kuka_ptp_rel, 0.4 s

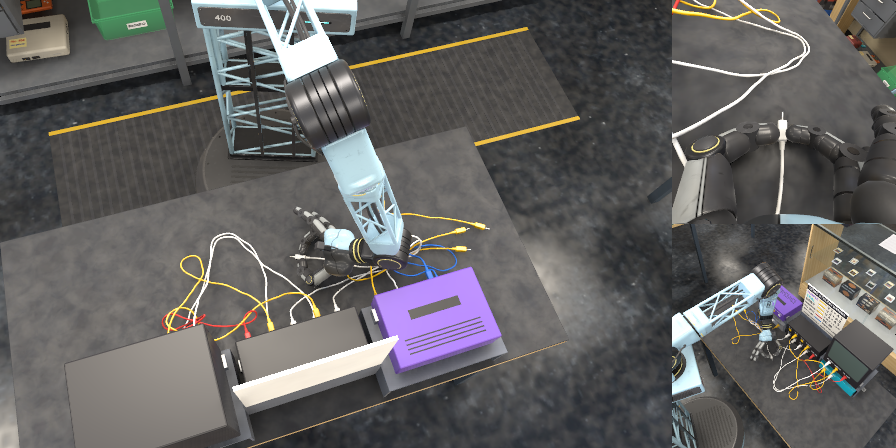R joints -18 80 17 89 121 -71 77, 579 123 10, -14 -76 -63, -99 6 15, 6, tips 0 -17 156, 30 115 164, 0 12 159, -30 119 161. Torso joints 765. Base. Camera 1095 138 1374, -41 5 -91, 0 100 6

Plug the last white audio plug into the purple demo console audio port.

PTP_REL {A1 0.45, A2 -2.78, A3 0.50, A4 2.46, A5 0.41, A6 -0.51, A7 -0.07}
GRIP(0.0)
SET_thumb({thumb_x 0.0, thumb_y -1.2, thumb_z 1.7})
SET_index({index_x 0.0, index_y -9.6, index_z 5.8})
SET_middle({middle_x 0.0, middle_y 3.6, middle_z 3.1})
SET_ring({ring_x 0.0, ring_y -7.6, ring_z 4.7})
